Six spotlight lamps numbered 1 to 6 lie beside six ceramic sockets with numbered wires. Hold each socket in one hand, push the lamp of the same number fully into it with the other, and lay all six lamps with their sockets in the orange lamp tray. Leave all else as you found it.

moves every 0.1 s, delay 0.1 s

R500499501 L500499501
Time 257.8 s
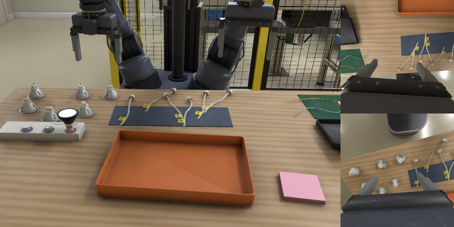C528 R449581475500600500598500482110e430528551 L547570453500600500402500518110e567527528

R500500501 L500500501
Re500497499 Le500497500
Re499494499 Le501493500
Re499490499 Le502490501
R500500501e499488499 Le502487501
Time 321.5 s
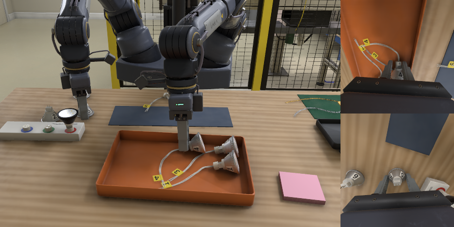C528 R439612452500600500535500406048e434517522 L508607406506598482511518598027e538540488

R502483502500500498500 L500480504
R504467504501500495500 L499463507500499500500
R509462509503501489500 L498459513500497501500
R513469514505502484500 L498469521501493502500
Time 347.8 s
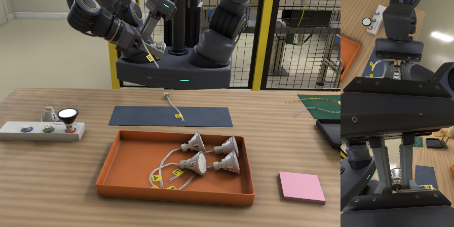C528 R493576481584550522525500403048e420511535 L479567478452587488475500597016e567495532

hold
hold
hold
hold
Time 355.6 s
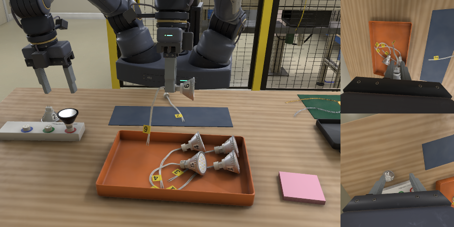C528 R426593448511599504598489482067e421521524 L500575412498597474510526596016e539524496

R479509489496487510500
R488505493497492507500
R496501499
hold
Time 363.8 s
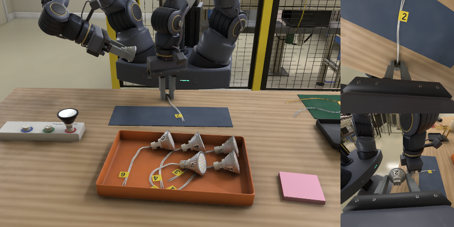C528 R471580486584550522526500403048e413511541 L497611477500600500405500468016e537501522

L500485501500502501500
L500474500500504501500
L500472500499510503500
L498476499498515504500
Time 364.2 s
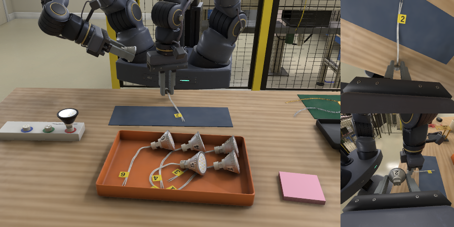C528 R471580486584550522526500403048e413511541 L497606477499600500404499471016e540499524

L498480499498518505500
L498481498497518506500
L498481499497518506500
L498480499497519505500
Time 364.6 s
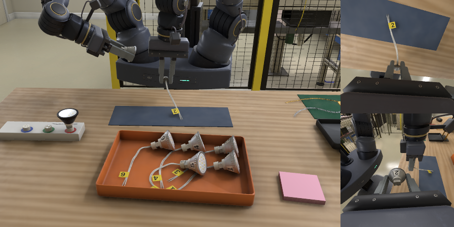C528 R471580486584550522526500403048e413511541 L496597476491600497400491495016e547497526

L498480499496519505500
L498480499495519505500
L498481499495519505500
L498480498495518505500
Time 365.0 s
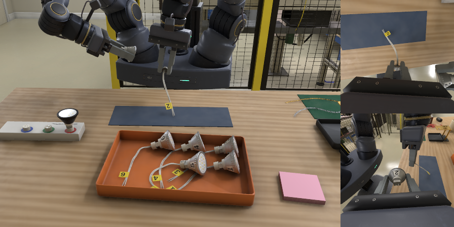C528 R471580486584550522526500403048e413511541 L495589476483598495404485524016e554496529

L497481498495518505500
L496481497494518505500
L496481496493518505500
L495480495493518505500
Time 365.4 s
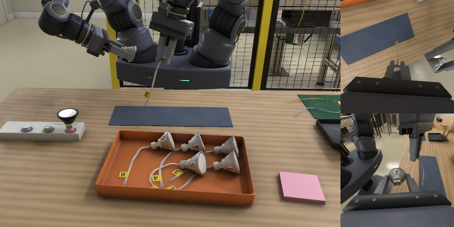C528 R471580486584550522526500403048e413511541 L494581474475596493415481549016e560495530

L495481495493518504500
R502499502 L495482495492518504500
R510499504 L495481495492518504500
R518499506500500499500 L495482495492517504500
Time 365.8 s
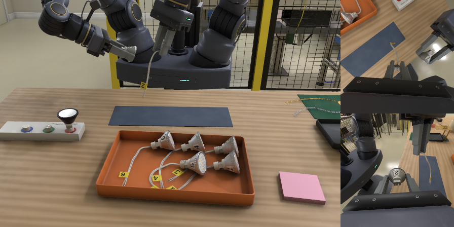C528 R471580486584550522526500403048e413511541 L491573472466594491433483572016e564495531

R523500507 L495482494491518504500
R523500507 L495482494491517504500
R522499506 L494482495491516504500
R521499504 L494483497491515504500
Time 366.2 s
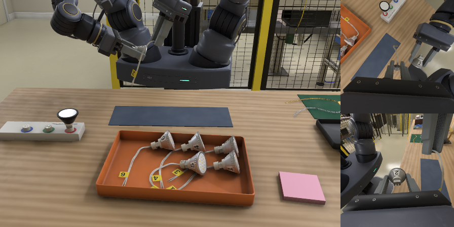C528 R480580488584550522526500403048e415510541 L489565469458590489455490589016e566496531

R519499500 L493486503492513503500
R517499495 L493490509493510502500
R513499487 L491497518496506501500
R509499483 L490503523
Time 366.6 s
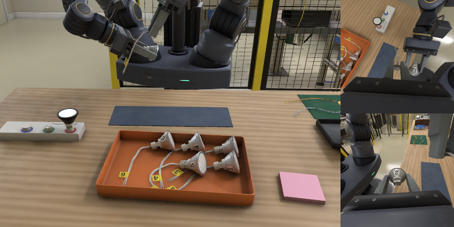C528 R487580489584550522526500403048e417510539 L487560469453587488471498596016e568495533

R506497485 L490506521
R505495489 L491508516500501500500
R505493495 L492510509
R505491499 L493511502
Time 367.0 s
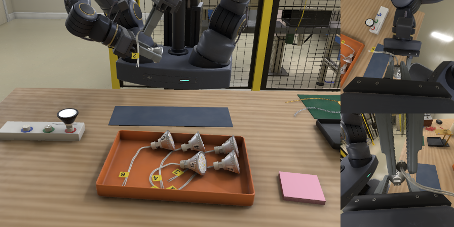C528 R491579482584550522526500403048e419512534 L482562478452587488475500597016e568494535

R504490502 L493511499
R504491502 L494511499
R503494502 L497507500
hold
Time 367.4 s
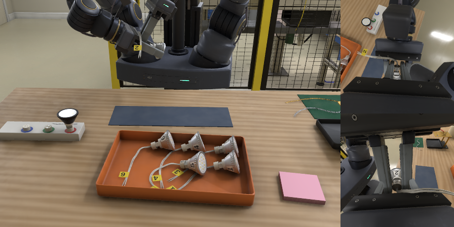C528 R493576481584550522526500403048e420511535 L479567478452587488476500597016e566495532

L500499501
hold
hold
hold
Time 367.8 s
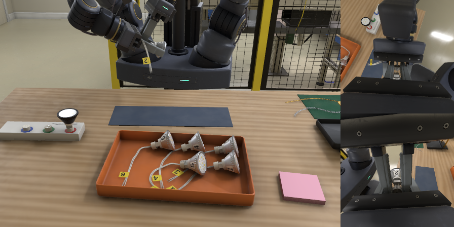C528 R493575481584550522526500403048e421511535 L479568478452587488475500597016e566495532

hold
hold
R500499501
hold
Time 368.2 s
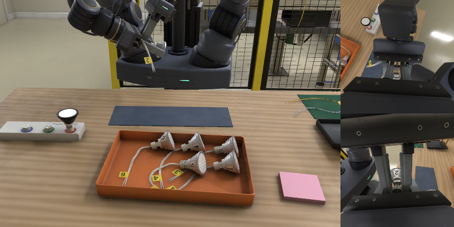C528 R493575481584550522526500403048e421511535 L479568478452587488476500597016e566495532

hold
hold
hold
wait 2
L503500502
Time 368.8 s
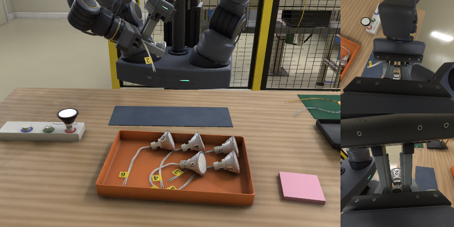C528 R493575481584550522526500403048e421511535 L479568478452587488476500597016e566495532

L505501503
L505501502
L503501502
L503501501
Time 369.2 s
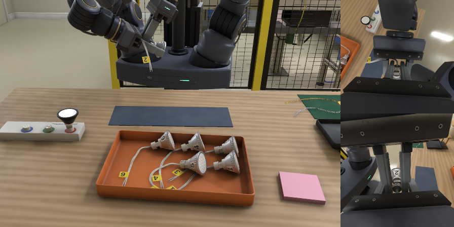C528 R493575481584550522526500403048e421511535 L480568478452587488476500597016e567495533

L503502502
hold
hold
hold
L504502502498503499500
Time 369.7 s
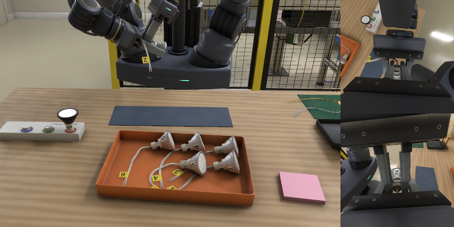C528 R493575482584550522526500403048e421511535 L481569478451587488475500597016e567495533

L506503503497505499500
L507503502501498500500
L506503501506491500500
L506504502502497499500
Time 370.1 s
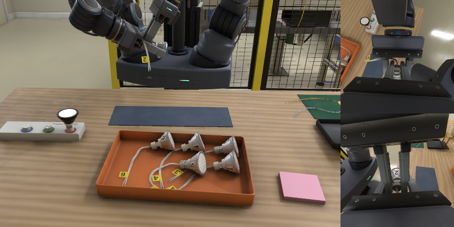C528 R494575482584550522526500403048e421511535 L481569479450586487477501597016e568495534

L505504503496507497500
L505503502499502498500
L506503501505493499500
L506504501502498499500
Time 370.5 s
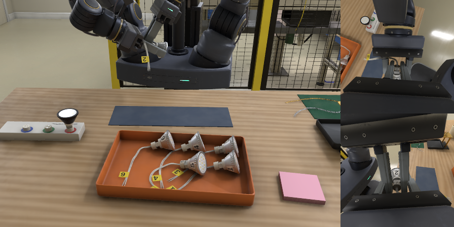C528 R494576482584550523526500403048e421511535 L482569479451586487477501597016e569495534

L505504502497507497500
L505504502500502498500
L506503501505493499500
L506504501501498498500
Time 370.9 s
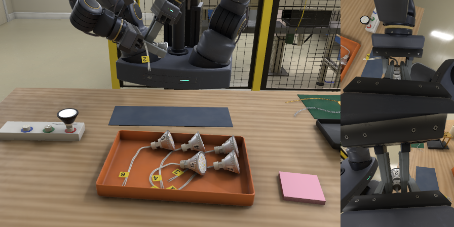C528 R494576482584550523526500403048e421511534 L482569479450586488477501597016e569495534

L506504502496507497500
L506504502499502498500
L505502501505492500500
L504503501503495499500
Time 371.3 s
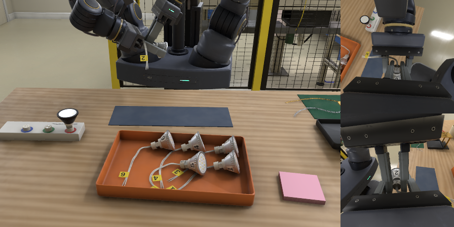C528 R494576482584550522526500403048e421511535 L483570479450586487477501597016e569495534

L503502501499503498500
L501501501
L499500500500501498500
L498499500
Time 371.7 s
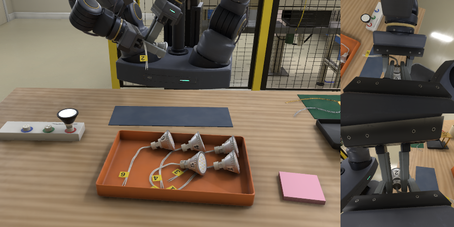C528 R494575482584550522526500403048e421511535 L483570479451586488476500597016e569495534

L498498500
L498498500
hold
hold
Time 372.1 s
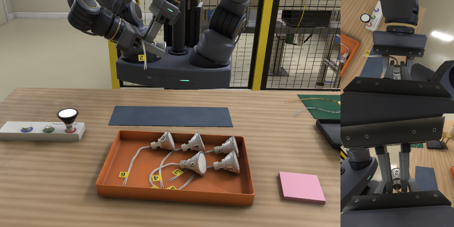C528 R493575481584550522526500403048e421511535 L482569479452587488475500597016e568495534

hold
R501500502500500500516
hold
hold
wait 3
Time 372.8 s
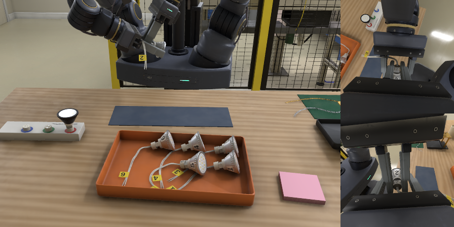C528 R493575482584549522526500403064e420511535 L481569478452587488475500597016e568495533

R493498500 L506497502
R479495500499500501500 L516493503
R470494501499500504500 L521491493498501498500
R471495504498500509500 L517494474494502495500
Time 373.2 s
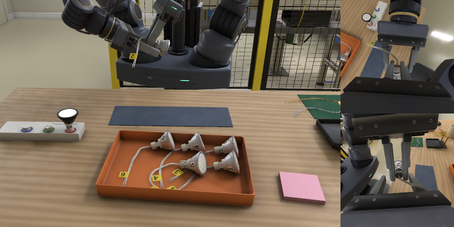C528 R487574481583551522526499403064e419511536 L486568479452587488476500597016e569494535

R473497505496500514500 L512498457492502492500
R475498507495500517500 L509500447491503490500
R477498509495500519500 L508501443489504489500
R476498509495500520500 L507501440489504489500
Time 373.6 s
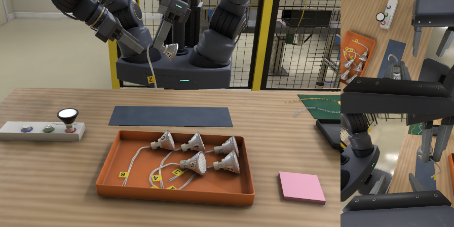C528 R476573484571568518525499403064e420505543 L490567460462590480481514597016e566496530

R476497508495500520500 L506501441489503489500
R476497508495500519500 L506502442489503489500
R476497508495500519500 L507504443490503489500
R476497508495499519500 L507506443490504488500
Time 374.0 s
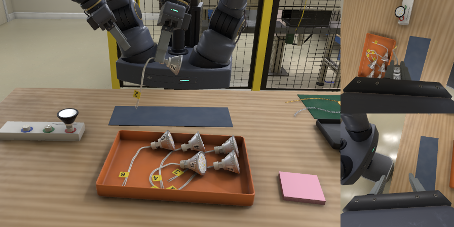C528 R466572487550586513525499403064e424499552 L493568435475591468490531595016e557503517

R477498508495499519503 L507508444490503488500
R477498508495500518500 L506509444490503488500
R478498507496500517500 L506510445491504489500
R479499507496500516500 L505510445491504489500
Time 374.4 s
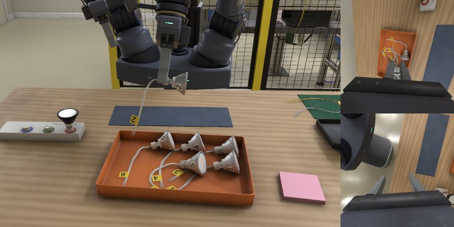C528 R456571490525597506526499403067e426496560 L496572411489590457501543590016e546513504

R480500507496500516500 L505508458493502491500
R480500507496500516500 L503504479495501495500
R485499505497500512500
R493499503
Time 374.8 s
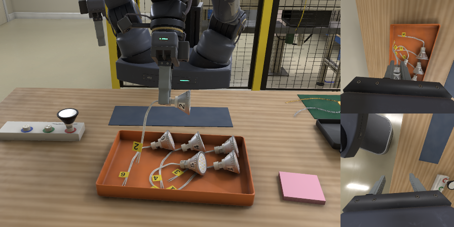C528 R447572492503600501526500403067e427494565 L497575397496587451509550586016e536527495

hold
hold
hold
hold
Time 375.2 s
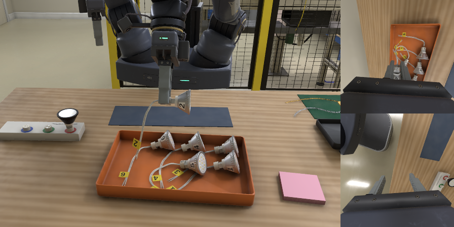C528 R446572492500600500526500403067e428494566 L497575397496587450509550586016e536527495

hold
hold
hold
hold
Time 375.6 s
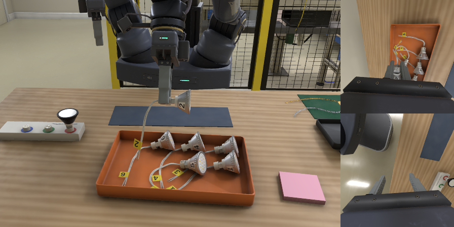C528 R446572492501600500526500403067e428494566 L497575397496587450509550586016e536527495

hold
hold
hold
hold
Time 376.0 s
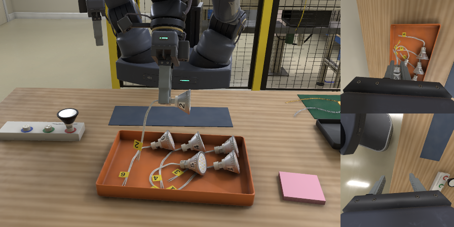C528 R446572492501600500526500403067e428494566 L497575397496587450509550586016e536527495

hold
hold
hold
hold
L495522499500500498500
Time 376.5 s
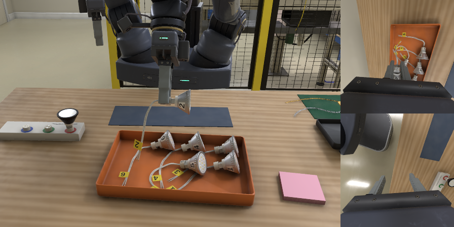C528 R446572492501600500526500403067e428494566 L497575397496587450509550586016e536527495

L490544497500500497500
L487553496500501496500
L489545496499501497500
L491537497499500498500
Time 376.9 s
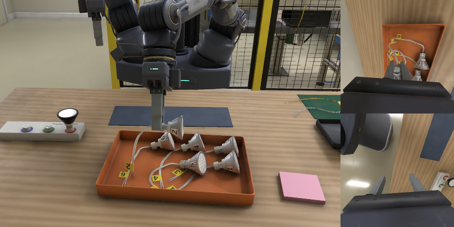C528 R446572492501600500526500403067e428494566 L493592395500587450511549586016e532533493

L493530497
L493524498
L494521498500500500511
L497512499
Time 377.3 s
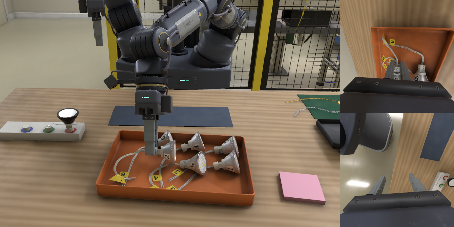C528 R446572492501600500526500403067e428494566 L490605393501587450512550586016e528540490

hold
hold
hold
hold
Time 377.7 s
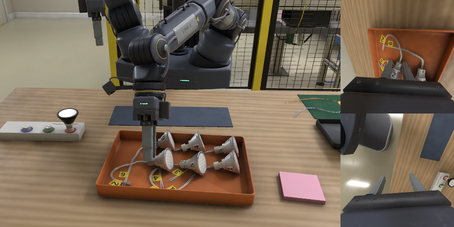C528 R446572492501600500526500403067e428494566 L489607393501587450512550586027e527543490

L500496502
L500480507
L501463512500500500508
L505453515503500500500
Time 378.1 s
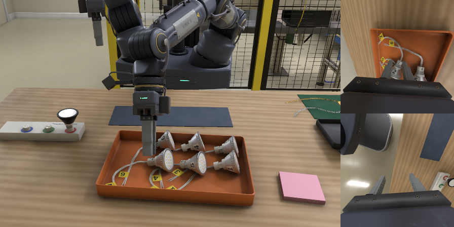C528 R446572492501600500526500403067e428494566 L489602395501587450512550586027e528541490

L509453517507500500528
L515453518512500500500
L520454520515499501529
L527463523517499501500
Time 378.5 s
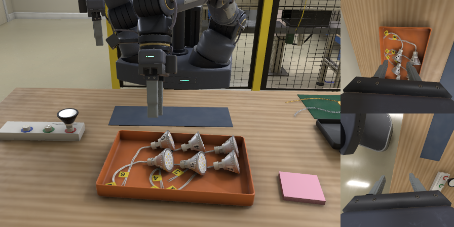C528 R446572492501600500526500403067e428494566 L493582401501592461511539591059e530533494

L531473526517500501500
L536484529517500501500
L540492532516499500500
L542498533516499500500
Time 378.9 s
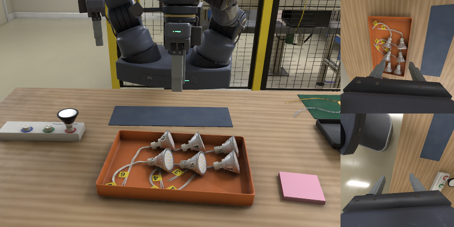C528 R446572492501600500526500403067e428494566 L507571412500599484510516598066e533533492

L539500532515499500500
L525501520509500500500
L510500508
L502500502501500500500
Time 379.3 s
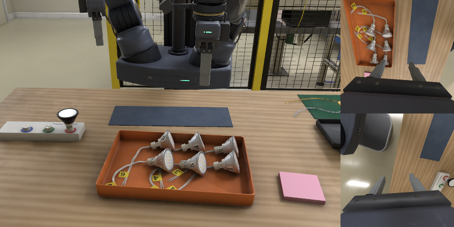C528 R446572492501600500526500403067e428494566 L519571422500600500510501600066e546525495

R500499501
hold
hold
hold
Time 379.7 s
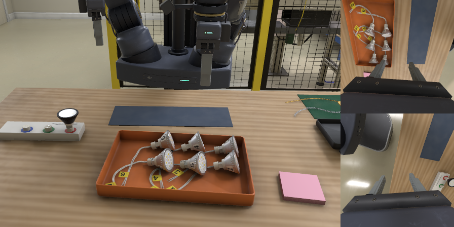C528 R446572492501600500526500403067e428494566 L520572422500600500510500600066e546525495

hold
hold
hold
hold
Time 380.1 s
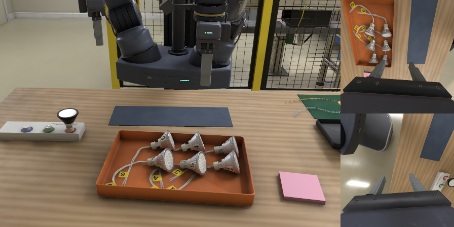C528 R446572492501600500526500403067e428494566 L520572422500600500510500600066e546525495

hold
hold
hold
hold
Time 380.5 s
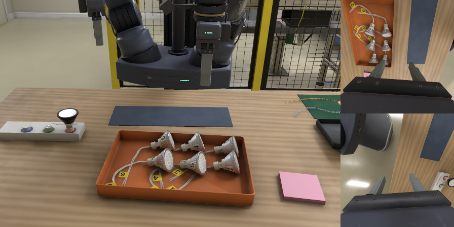C528 R446572492501600500526500403067e428494566 L520572422500600500510500600066e546525495

done
